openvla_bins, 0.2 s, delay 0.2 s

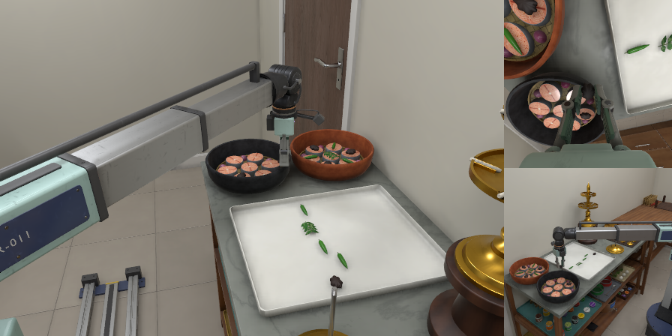R 91 -27 1165, 4 88 48, -8 48 -87, 22. Base. Camera 647, -3 -87 -48

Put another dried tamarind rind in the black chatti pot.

121 119 149 128 116 120 51 128 128 128
